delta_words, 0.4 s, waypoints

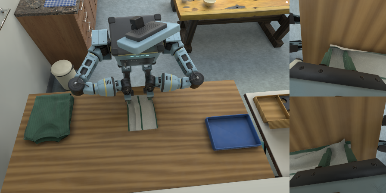R -118 1157 624, 2 100 0, -12 0 99, 41. L 41 1157 653, -2 100 1, 11 1 -99, 35. Base. Camera 1172, 1 87 49, 100 -1 0

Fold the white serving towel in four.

R down 3 near 3 close 5 L down 3 near 4 tipaway 0 open 3 B500500500
